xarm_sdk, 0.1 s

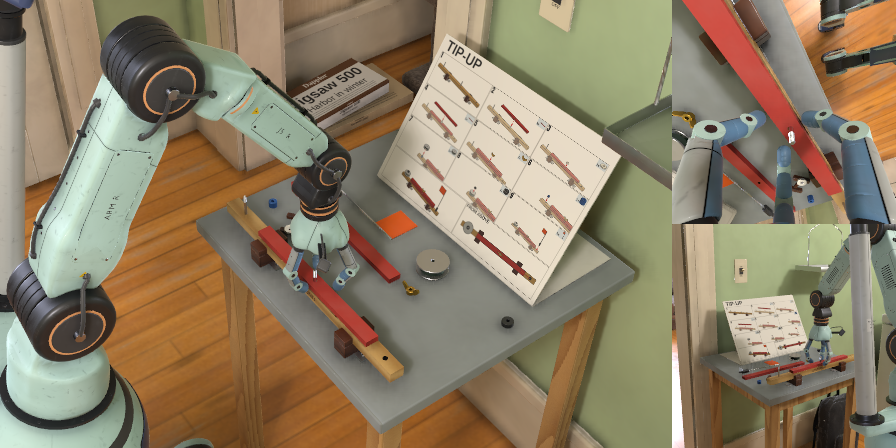R 367 88 63, 0 0 -100, -71 70 0, 48, tips 0 -32 147, 27 16 147, -28 16 146. Base. Camera 1 -1025 1274, 24 69 -68, 94 -33 0
arm.set_servo_cartesian([366.6, 88.5, 63.1, 179.8, -0.1, -134.4])
arm.set_gripper_position(285)
arm.move_thumb(0.0, -32.1, 146.8)
arm.move_index(27.1, 15.6, 146.8)
arm.move_middle(-27.8, 16.1, 146.2)
base.move(0.0, 0.0, 0.0)

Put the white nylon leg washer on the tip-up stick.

arm.set_servo_cartesian([366.2, 92.6, 93.5, 179.8, 0.0, -135.9])
arm.set_gripper_position(287)
arm.move_thumb(0.0, -31.4, 146.6)
arm.move_index(27.5, 15.7, 146.9)
arm.move_middle(-27.6, 16.1, 146.3)
